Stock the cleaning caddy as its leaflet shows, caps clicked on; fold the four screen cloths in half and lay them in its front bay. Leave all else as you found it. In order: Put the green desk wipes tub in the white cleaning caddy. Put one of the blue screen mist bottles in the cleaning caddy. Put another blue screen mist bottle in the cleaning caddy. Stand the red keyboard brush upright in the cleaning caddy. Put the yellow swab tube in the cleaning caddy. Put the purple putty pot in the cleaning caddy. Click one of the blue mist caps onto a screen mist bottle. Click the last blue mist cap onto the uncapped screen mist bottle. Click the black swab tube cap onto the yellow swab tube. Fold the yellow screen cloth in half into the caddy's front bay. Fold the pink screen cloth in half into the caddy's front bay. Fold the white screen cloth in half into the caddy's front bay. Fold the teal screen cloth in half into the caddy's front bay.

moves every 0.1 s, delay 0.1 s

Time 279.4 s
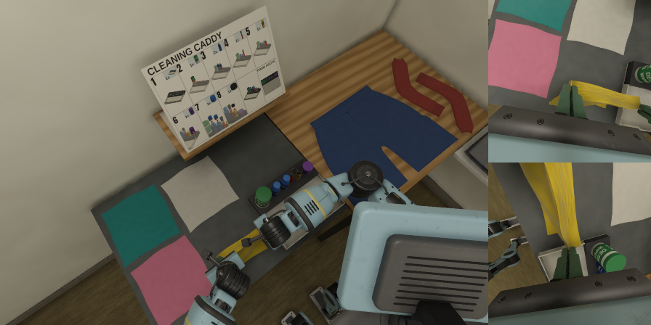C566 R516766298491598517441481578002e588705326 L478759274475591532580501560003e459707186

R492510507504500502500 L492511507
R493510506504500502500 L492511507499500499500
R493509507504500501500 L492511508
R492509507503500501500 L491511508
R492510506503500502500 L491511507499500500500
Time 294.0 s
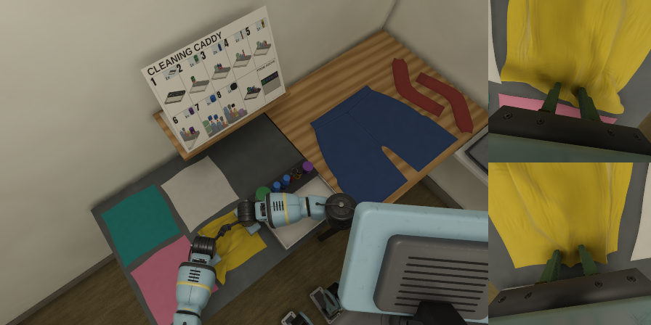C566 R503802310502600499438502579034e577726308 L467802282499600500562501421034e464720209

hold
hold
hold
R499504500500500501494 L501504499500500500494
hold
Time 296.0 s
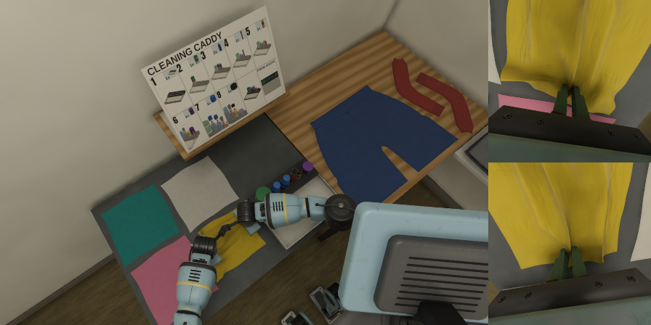C566 R503802310502600499438502579010e576726307 L467802282499600500562500421010e464720209

hold
R500503500499500501503
hold
R499504501500500500495
hold
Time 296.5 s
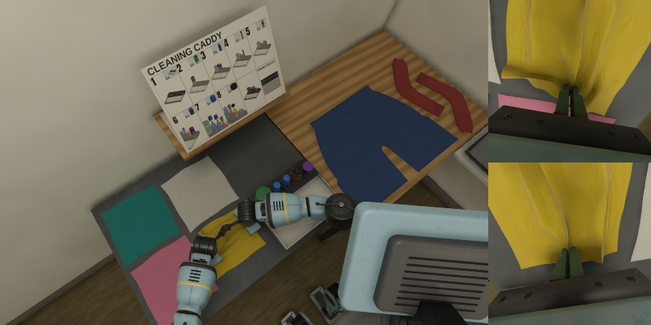C566 R503802310501600499438502579002e577726307 L467802282499600500562500421005e464720209

L500503500
R500503500
L500504500
hold
R499504500
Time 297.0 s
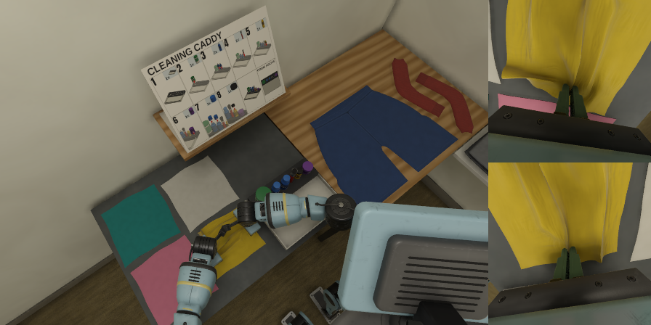C566 R503802310501600499438502579002e577726307 L467802282499600500562501421005e464720209

hold
hold
hold
R500503500
hold
hold
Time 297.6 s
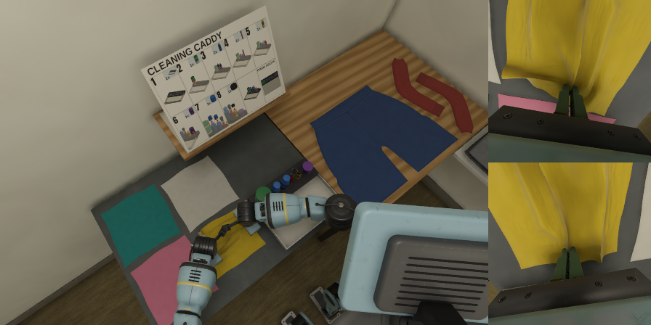C566 R503802310501600499438502579002e577726307 L467802282499600500562501421005e464720209

hold
R499504500
hold
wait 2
R500503500
hold
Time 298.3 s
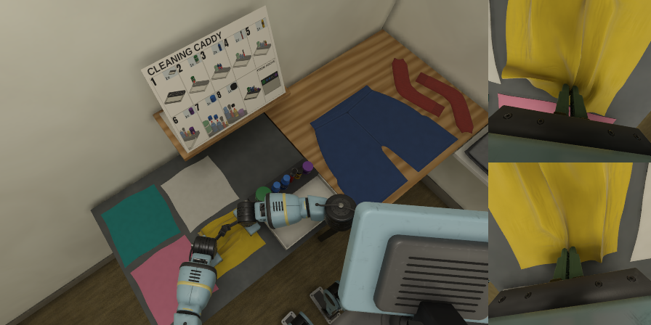C566 R503802310501600499438502579002e577726307 L467802282499600500562501421005e464720209

hold
R499504500
hold
hold
R500503500
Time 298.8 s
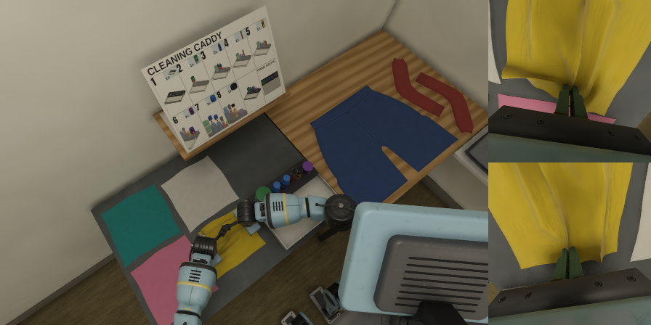C566 R503802310502600499438502579002e576726307 L467802282499600500562501421005e464720209

hold
hold
R499504500
hold
hold
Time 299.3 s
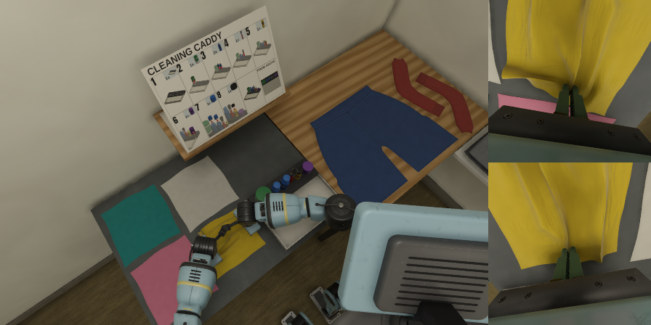C566 R503802310502600499438502579002e576726307 L467802282499600500562501421005e464720209

hold
R500503500
hold
hold
R499504500
hold
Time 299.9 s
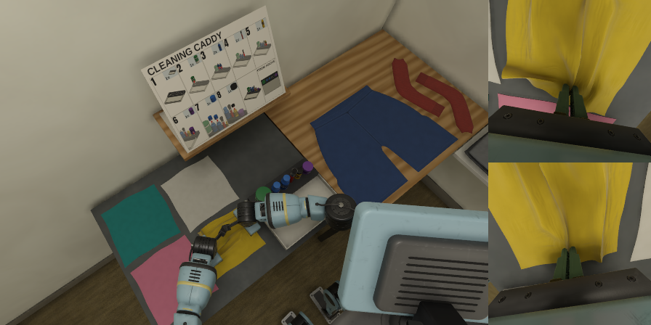C566 R503802310501600499438502579002e576726307 L467802282499600500562501421005e464720209

hold
hold
R500503500
hold
hold
R499504500
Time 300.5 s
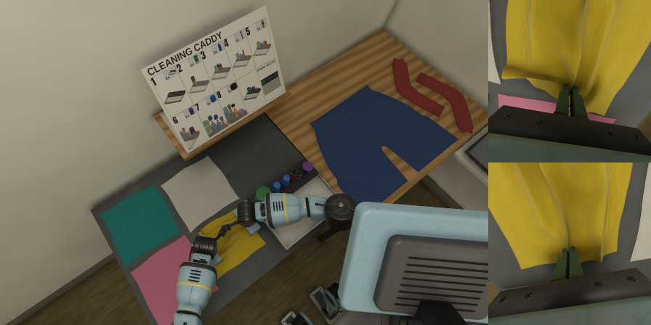C566 R503802310501600499438502579002e577726307 L467802282499600500562501421005e464720209

hold
hold
hold
R500503500
hold
hold
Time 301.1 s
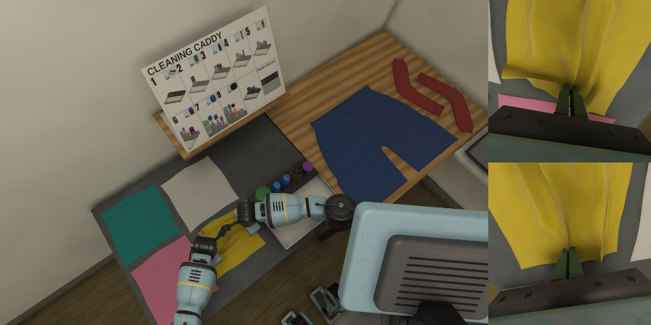C566 R503802310501600499438502579002e577726307 L467802282499600500562501421005e464720209

R499504500
hold
hold
hold
R500503500
hold
